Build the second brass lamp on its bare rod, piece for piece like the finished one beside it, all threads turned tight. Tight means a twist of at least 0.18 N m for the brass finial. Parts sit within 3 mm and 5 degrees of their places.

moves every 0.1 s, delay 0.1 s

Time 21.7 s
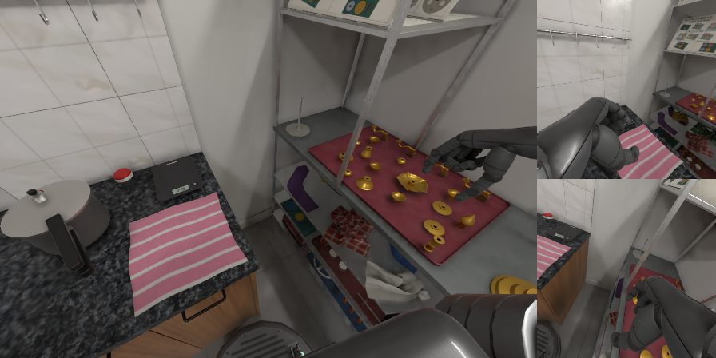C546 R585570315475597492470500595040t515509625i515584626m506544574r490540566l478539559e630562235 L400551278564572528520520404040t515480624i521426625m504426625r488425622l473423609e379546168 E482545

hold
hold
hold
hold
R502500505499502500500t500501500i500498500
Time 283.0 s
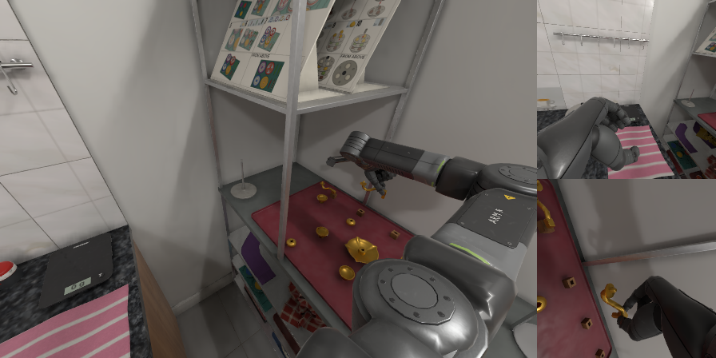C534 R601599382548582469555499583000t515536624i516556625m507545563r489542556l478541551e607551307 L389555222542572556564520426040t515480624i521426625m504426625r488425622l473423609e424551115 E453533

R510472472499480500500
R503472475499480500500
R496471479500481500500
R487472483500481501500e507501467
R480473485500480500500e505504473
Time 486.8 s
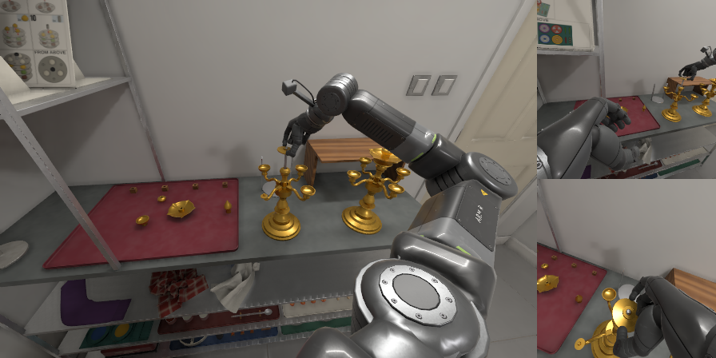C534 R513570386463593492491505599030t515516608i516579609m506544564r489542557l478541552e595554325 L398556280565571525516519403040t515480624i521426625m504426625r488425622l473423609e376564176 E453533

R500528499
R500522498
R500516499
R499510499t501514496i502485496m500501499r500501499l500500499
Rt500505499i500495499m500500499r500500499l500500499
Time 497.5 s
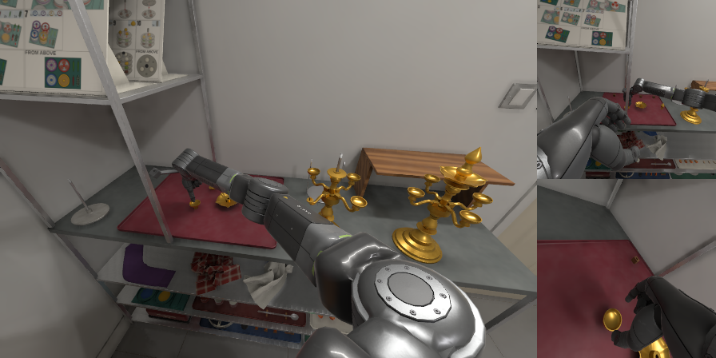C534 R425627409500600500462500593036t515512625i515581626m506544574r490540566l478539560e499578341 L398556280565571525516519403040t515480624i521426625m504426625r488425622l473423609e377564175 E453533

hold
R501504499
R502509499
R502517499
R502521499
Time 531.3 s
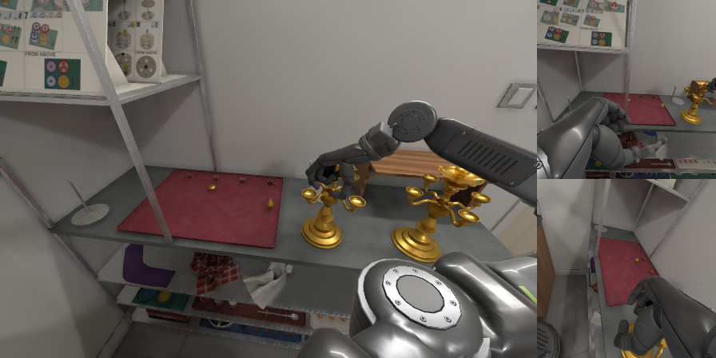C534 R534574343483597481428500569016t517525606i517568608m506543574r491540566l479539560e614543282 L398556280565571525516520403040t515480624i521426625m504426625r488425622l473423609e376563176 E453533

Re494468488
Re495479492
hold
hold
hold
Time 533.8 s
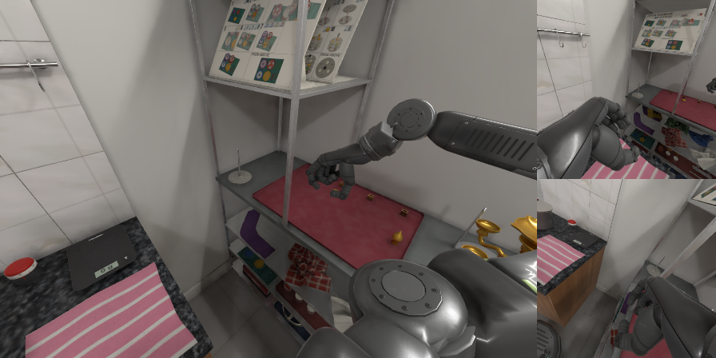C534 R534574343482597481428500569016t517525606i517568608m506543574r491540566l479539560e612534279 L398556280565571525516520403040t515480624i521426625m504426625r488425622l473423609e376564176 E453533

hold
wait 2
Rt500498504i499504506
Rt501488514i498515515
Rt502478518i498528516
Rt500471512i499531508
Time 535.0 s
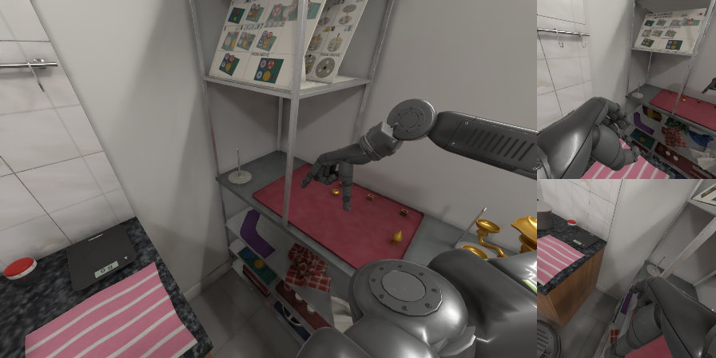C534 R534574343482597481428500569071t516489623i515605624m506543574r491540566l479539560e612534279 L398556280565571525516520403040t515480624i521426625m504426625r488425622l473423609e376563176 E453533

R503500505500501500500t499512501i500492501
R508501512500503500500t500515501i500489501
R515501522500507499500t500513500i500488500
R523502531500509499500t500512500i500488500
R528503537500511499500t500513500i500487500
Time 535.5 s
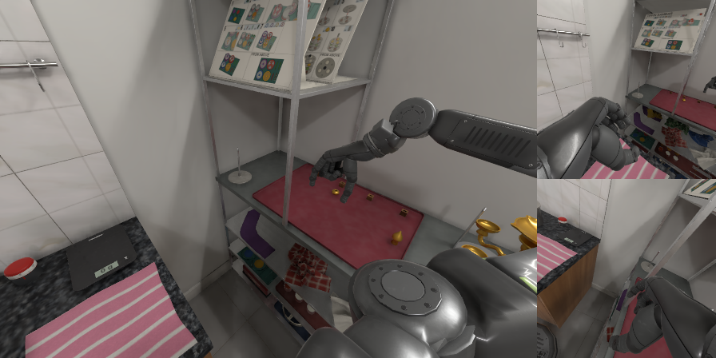C534 R541575352481597483434501575044t515507624i515589625m506543574r491540566l479539560e612534280 L398556280565571525516520403040t515480624i521426625m504426625r488425622l473423609e376564176 E453533

R531504540500512499500t500507500i500488500
R532504542501513499500t500504500i500495500
R532503542501513499500t500499500
R532503542501513499500t500507499i500493499m500500499r499500499l500500499
R531503542501512499500t500500499i500498500m500500501r499500500l500499500e495498519
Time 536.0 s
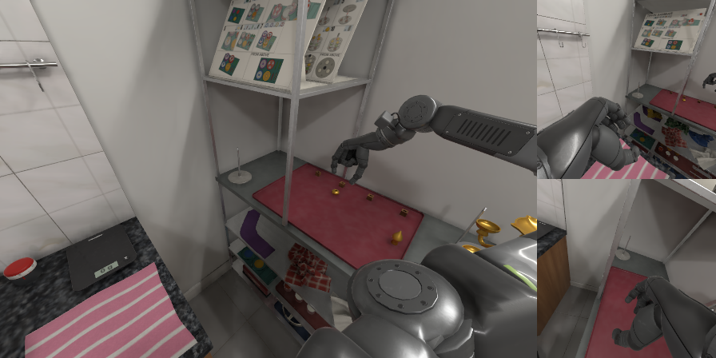C534 R558577373479597488453501588030t515516624i515578625m506543574r490540566l479539559e610534287 L398556280565571525516520403040t515480624i521426625m504426625r488425622l473423609e376563176 E453533

R531503543501512499500t500504500i500496500m500500501l501500500
R531503542501513499500t500499501i500502501l500500501
R532503542500513499500
R532503542500513499500t500499500i500501500
R531503542501513499500
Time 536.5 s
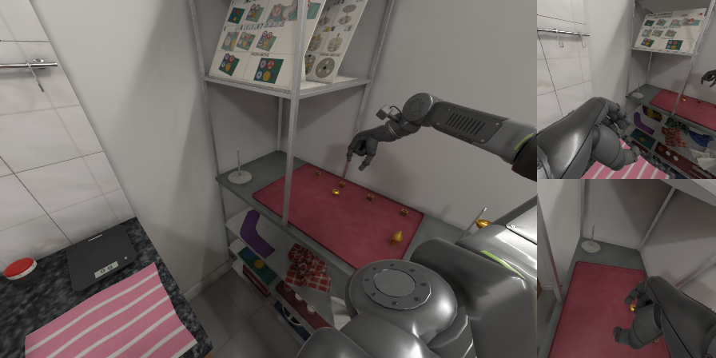C534 R576579396477597492474502597028t515517625i515577626m506543574r490540566l478539560e607536300 L398556280565571525516520403040t515480624i521426625m504426625r488425622l473423609e376564176 E453533

R530503542501513498500
R529505542501513498500
R525509542501513499500
R516517541501515499500
R506526539501516498500
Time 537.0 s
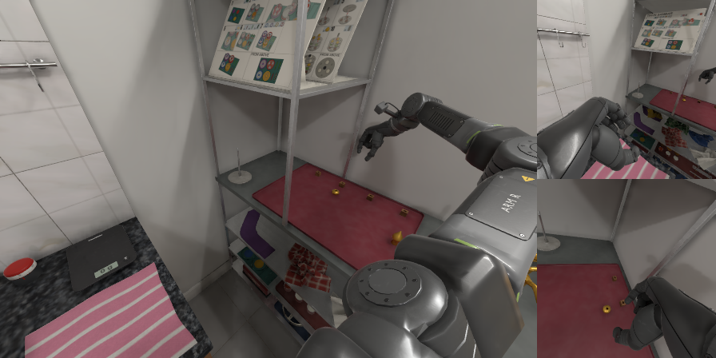C534 R590584418477597498498502600028t515517624i515577625m506543575r490540566l478539560e599543317 L398556280565571525516520403040t515480624i521426625m504426625r488425622l473423609e376564176 E453533

R494534534501515498500
R484539528501514499500
R478541523501513499500
R478541520501511499500
R483537514501508499500
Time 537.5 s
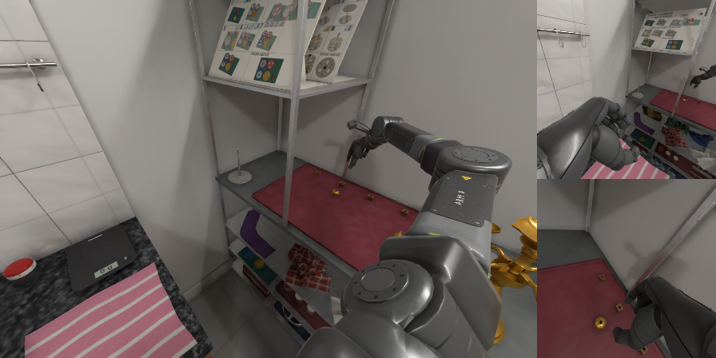C534 R584605433479598504522501597028t515517624i515577625m506543575r490540566l478539560e591553329 L398556280565571525516520403040t515480624i521426625m504426625r488425622l473423609e376564175 E453533

R490531508501505499500
R496524502
R498520499
R500524499
R499531499
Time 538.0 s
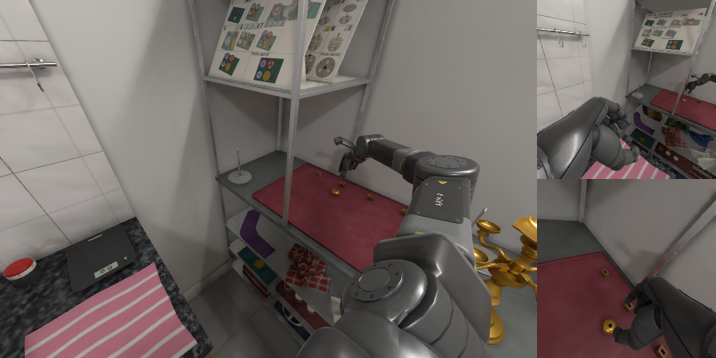C534 R582620435480598505527500596028t515517624i515577625m506543575r490540566l478539560e588558332 L398556280565571525516520403040t515480624i521426625m504426625r488425622l473423609e376564175 E453533

R499528499
R499517500
R499507499
hold
R500498499
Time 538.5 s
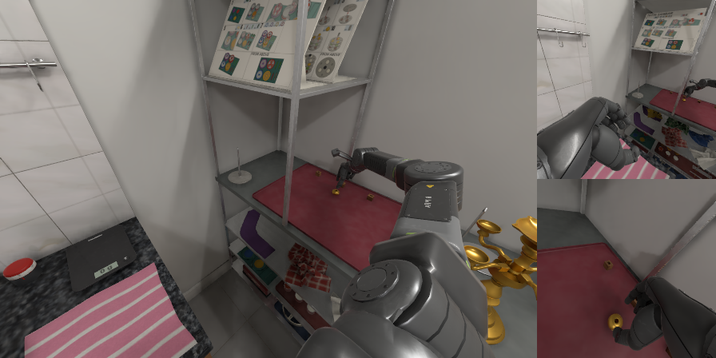C534 R581629435480598505527500596028t515517624i515577625m506543575r490540566l478539560e586561333 L398556280565571525516519403040t515480624i521426625m504426625r488425622l473423609e376564175 E453533

hold
hold
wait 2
R499498498
hold
hold
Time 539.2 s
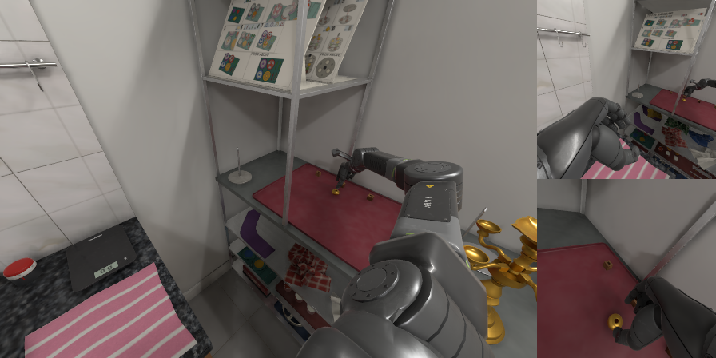C534 R582629435480598505527500596028t515517624i515577625m506543575r490540566l478539560e586561333 L398556280565571525516519403040t515480624i521426625m504426625r488425622l473423609e376564175 E453533

hold
R500504499
R500510499
R499519499
R499524499
R499524499
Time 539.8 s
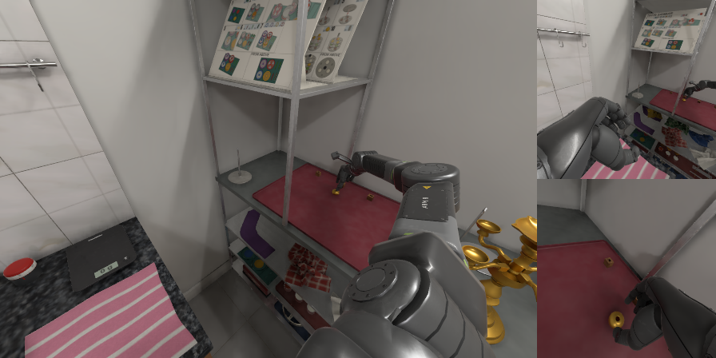C534 R582635435480598505527500596028t515517624i515577625m506543575r490540566l478539560e584565334 L398556280565571525516520403040t515480624i521426625m504426625r488425622l473423609e376564175 E453533

R500518499
R500509500
hold
R499498499
Rt500503500i500497500
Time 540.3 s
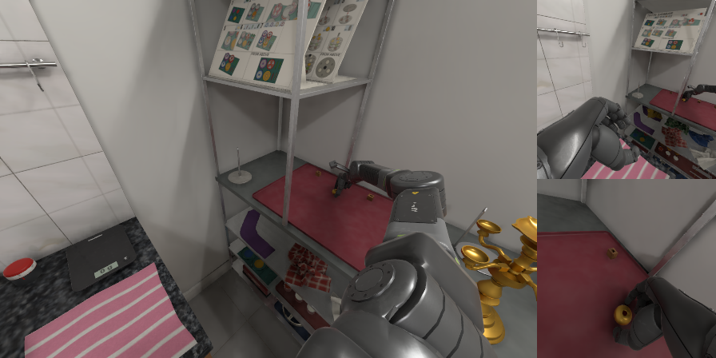C534 R582642435480598505527500596028t515517624i515577625m506543575r490540566l478539560e583568335 L398556280565571525516520403040t515480624i521426625m504426625r488425622l473423609e376564175 E453533

Rt500505500i500495500
R500499499t500505500
Rt500504500i500495500
Rt500504500i500495500
Rt500504500i500495500
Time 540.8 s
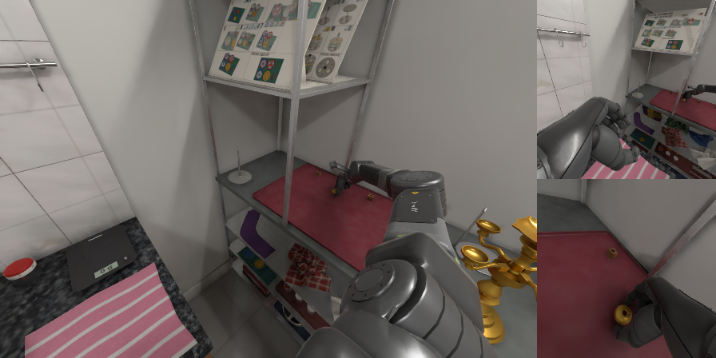C534 R582642435480598505527500596019t515523624i515570626m506543575r490540566l478539560e583568335 L398556280565571525516519403040t515480624i521426625m504426625r488425622l473423609e376564175 E453533

Rt500501500i499500500
Rt500503499i500496499m500500499l501500499
Rt500508498i501491498m500500497r500500497l501500497
Rt501511498i502488497
Rm500500497r500500497l501500497
Rt501511498i501489498m500500497r500500497l501501497
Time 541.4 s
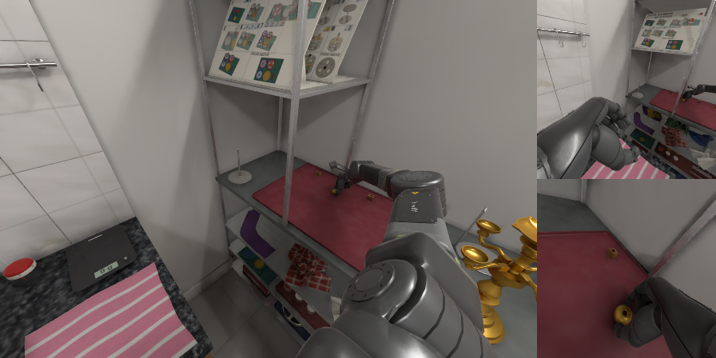C534 R582642435480598505527500596017t515524624i515569625m506543572r490540564l479539557e583568335 L398556280565571525516519403040t515480624i521426625m504426625r488425622l473423609e376564175 E453533

Rm500500497
Rm500500497r500500497l500500498
Rm500500497r500501497l500500498
R499497499
R499492499m500500497r500501497l500501498
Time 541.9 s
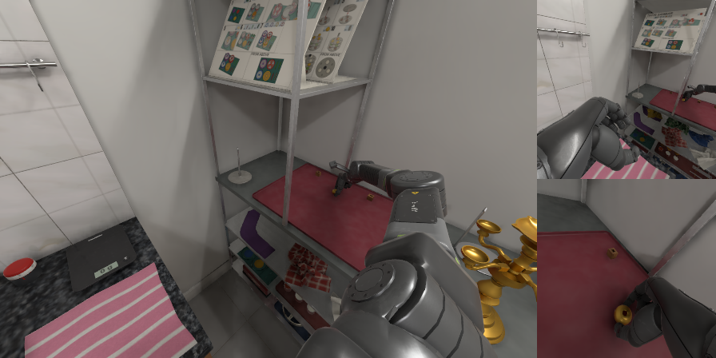C534 R582642435480598505527500596017t515524624i515569625m506543567r490540559l479540554e583568335 L398556280565571525516519403040t515480624i521426625m504426625r488425622l473423609e376564175 E453533

R500486499
R500477499
R499470499m500501498r500501499l500501499
R499459499
R499452499500500501500
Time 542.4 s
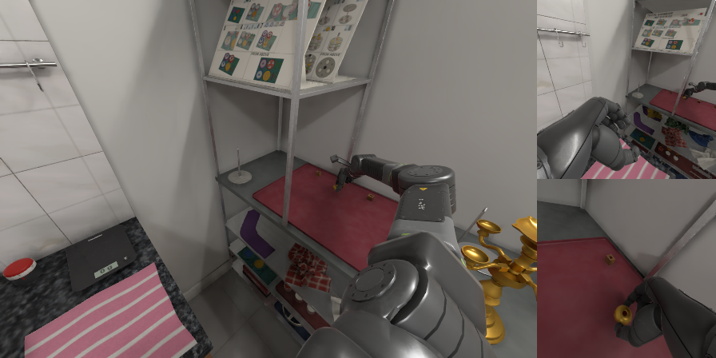C534 R582632435480598505527500596017t515524624i515569625m506544564r490541557l478541552e586561333 L398556280565571525516519403040t515480624i521426625m504426625r488425622l473423609e376564175 E453533

R500455499m500501499r500501499
R500464499
R500472499499500500500
R501475497499499500500
R507468492500496500500
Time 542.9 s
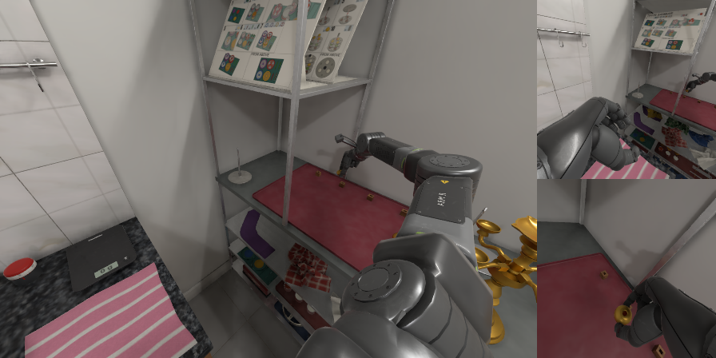C534 R582612435480598505527501596018t515524624i515569625m506545562r490542556l478542551e589555331 L398556280565571525516519403040t515480624i521426625m504426625r488425622l473423609e376564175 E453533

R513460486500492500500
R518453480500489500500
R519453475500487500500
R514456470500486500500
R506461465500485501500
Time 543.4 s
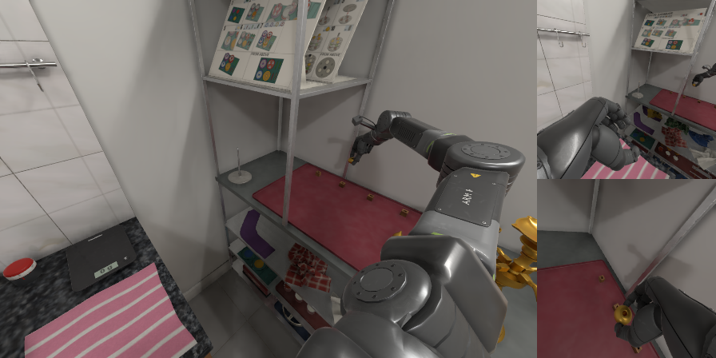C534 R590591426480598501510501600018t515524624i515569625m506545562r490542556l478542551e596544321 L398556280565571525516520403040t515480624i521426625m504426625r488425622l473423609e376564175 E453533

R492469460500484501500
R480478456500484500500
R471487455499486500500
R467493456499487500500
R464495456499487500500
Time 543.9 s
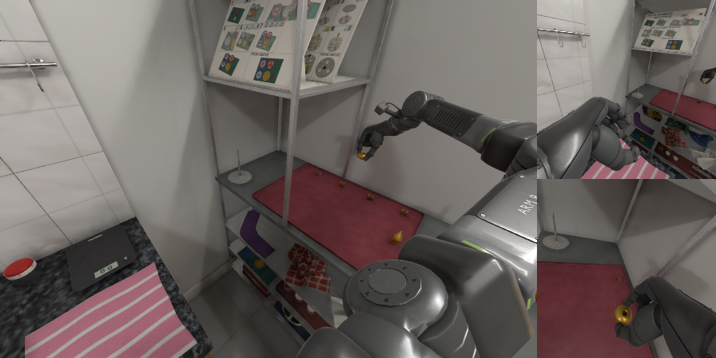C534 R582579404480598496483500599018t515524624i515569625m506545562r490542556l478542551e605535303 L398556280565571525516520403040t515480624i521426625m504426625r488425622l473423609e376564176 E453533

R464495457499487500500
R465495457499487501500
R464495457499487501500
R463495456499487501500e505495477
R463495456500487500500
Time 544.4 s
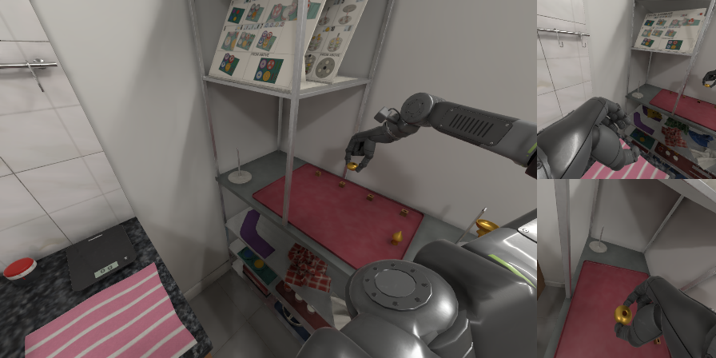C534 R564577381481598491460501592018t515524624i515569625m506545562r490542556l478542551e609533289 L398556280565571525516520403040t515480624i521426625m504426625r488425622l473423609e376564176 E453533

R464495457500487500500
R463495457499487500500
R463495457499487501500
R464495458499487501500
R466495460499488500500t500511497i502489497
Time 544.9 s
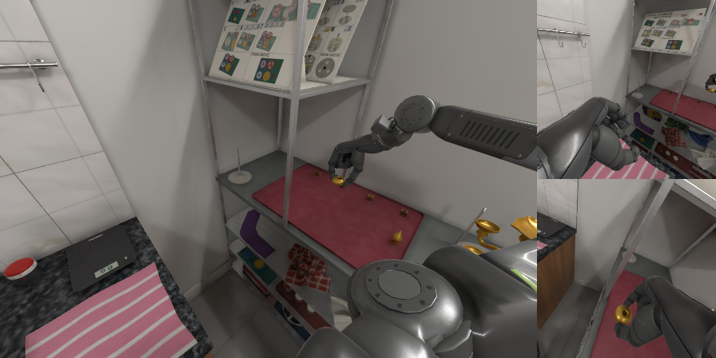C534 R546575358484598487439500580018t515524624i515569625m506545562r490542556l478542551e611533280 L398556280565571525516520403040t515480624i521426625m504426625r488425622l473423609e376564176 E453533

R469495464500489500500
R477497473500491500500e500499496
R485498484499495501500
R492498493499498501500
hold
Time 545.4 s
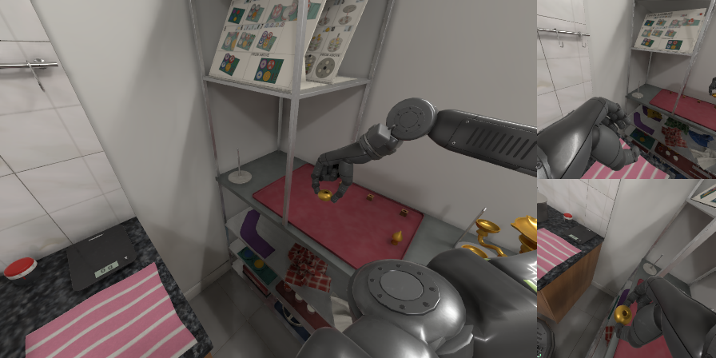C534 R534574343486598485428501570018t515524624i516568625m506545562r490542556l478542551e611532278 L398556280565571525516520403040t515480624i521426625m504426625r488425622l473423609e376564176 E453533

hold
hold
hold
hold
R498500501
hold
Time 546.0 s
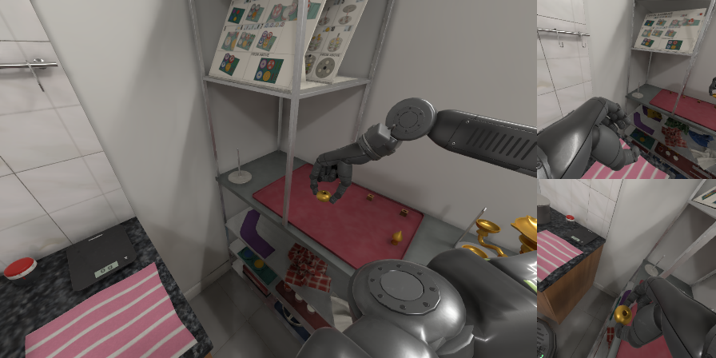C534 R534574343486598484428500569018t515524624i516568625m506545562r490542556l478542551e611533278 L398556280565571525516520403040t515480624i521426625m504426625r488425622l473423609e376564176 E453533

R499500501
hold
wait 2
B500500498
B500500493
B500500485
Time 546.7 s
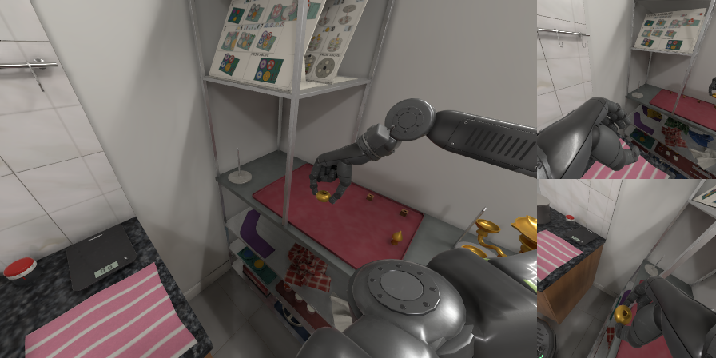C534 R534574343486598484428501569018t515524624i516568625m506545562r490542556l478542551e612533278 L398556280565571525516520403040t515480624i521426625m504426625r488425622l473423609e376564177 E453533

B500500476
B500500467
B499500459
B499500453
B500500446
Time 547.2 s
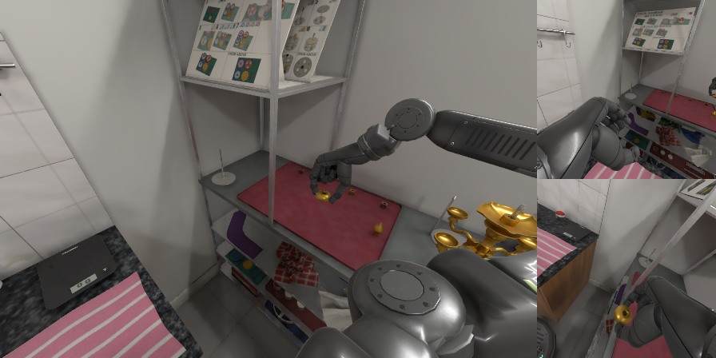C534 R534574343486598484428501569018t515524624i516568625m506545562r490542556l478542551e612533276 L398556280565571525516520403040t515480624i521426625m504426625r488425622l473423609e376563178 E453533

B500500439
B499500434
B499500429
B500500426
B500500423
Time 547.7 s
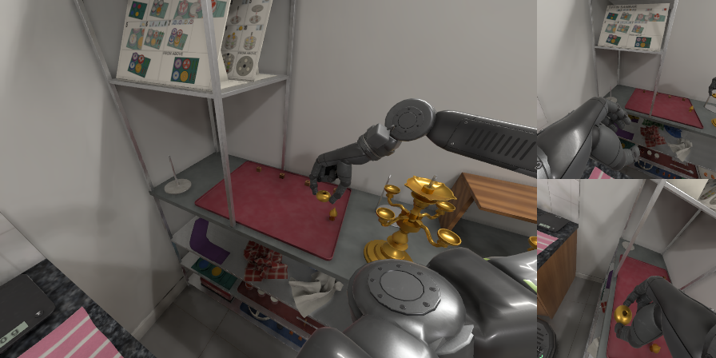C534 R534574343486598484428501569018t515524624i516568625m506545562r490542556l478542551e613533275 L398556280565571525516520403040t515480624i521426625m504426625r488425622l473423609e375564180 E453533

B499500419
B499500419
B499500417
B500500418
B500500418
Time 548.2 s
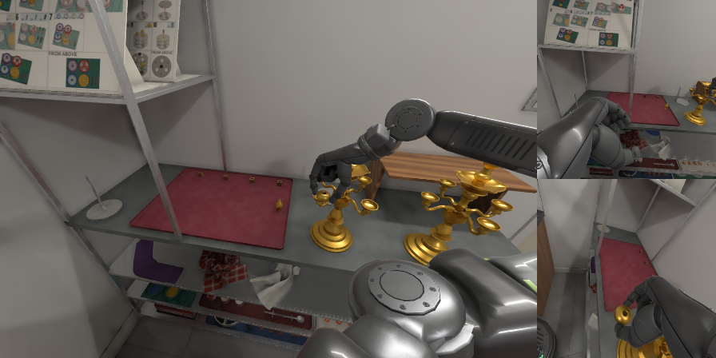C534 R534574343486598484428500569018t515524624i516568625m506545562r490542556l478542551e613533275 L398556280565571525516520403040t515480624i521426625m504426625r488425622l473423609e375564180 E453533

B499500422
B499499425
Rt502511498 B500499427
B500500431
B499500438
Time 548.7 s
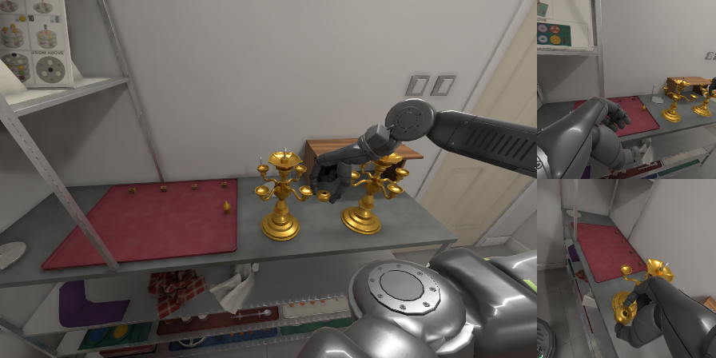C534 R534574343486598484428500569018t515524624i516568625m506545562r490542556l478542551e612533276 L398556280565571525516520403040t515480624i521426625m504426625r488425622l473423609e375564179 E453533

B499500444
B499500449
B500500457
B500500465
B500500472
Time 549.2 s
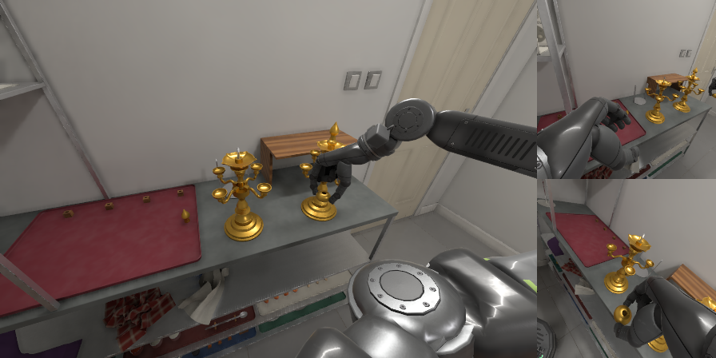C534 R534574343486598484428500569018t516524624i516568625m506545562r490542556l478542551e612533277 L398556280565571525516520403040t515480624i521426625m504426625r488425622l473423609e375563178 E453533

B500500480
B500500489
hold
hold
hold
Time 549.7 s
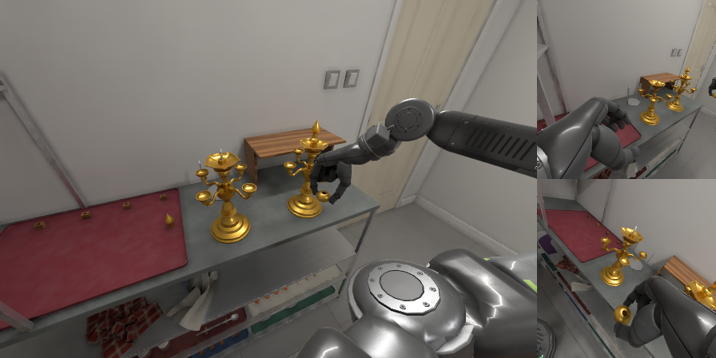C534 R534574343486598484428500569018t516524624i516568625m506545562r490542556l478542551e611533279 L398556280565571525516520403040t515480624i521426625m504426625r488425622l473423609e376563176 E453533

R494498503
R487497507
R477495513500501500500t500512498
R468493519
R460492523500502500500
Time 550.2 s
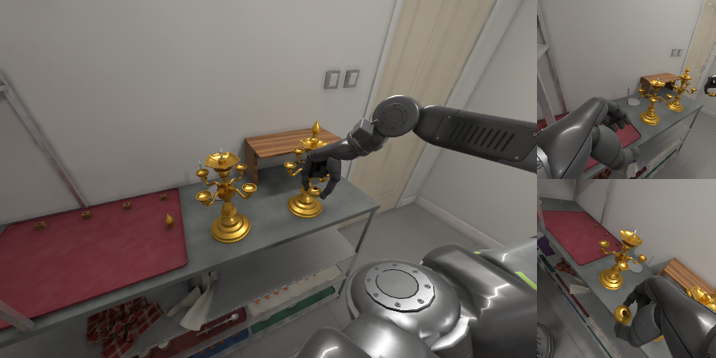C534 R525572348486598484429501570018t516524624i516568625m506545562r490542556l478542551e608529289 L398556280565571525516520403040t515480624i521426625m504426625r488425622l473423609e376563176 E453533

R456491525
R455490525500502500500e475492549
R455490525e472495548
R457487523501502500500
R460484522
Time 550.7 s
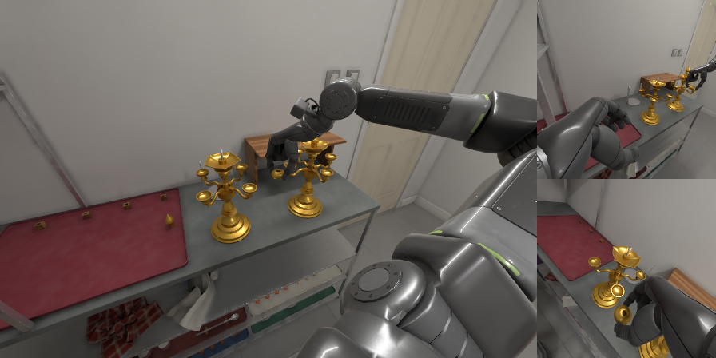C534 R503567361486598484431502572018t516524624i516568625m506545562r490542556l478542551e595526314 L398556280565572525516519403040t515480624i521426625m504426625r488425622l473423609e376563176 E453533

R462481522501502501500e466485529
R462480521500502501500e463473519
R460479521501502500500
R458480521501502500500
R461485519
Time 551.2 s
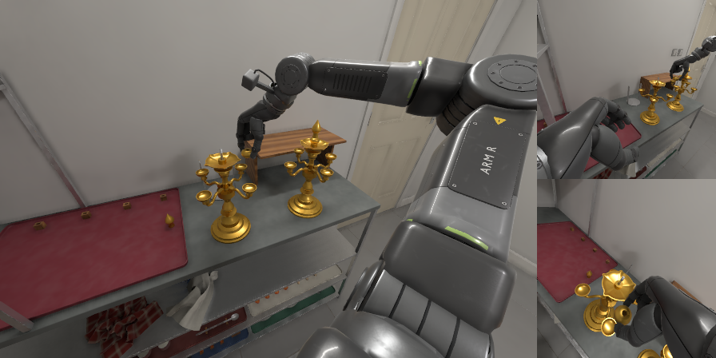C534 R482558373486598485433502575018t516524624i516568625m506545562r490542556l478542551e575514326 L398556280565571525516519403040t515480624i521426625m504426625r488425622l473423609e377563176 E453533

R466492517
R471498516501501501500
R473502514
R478502511
R484502508
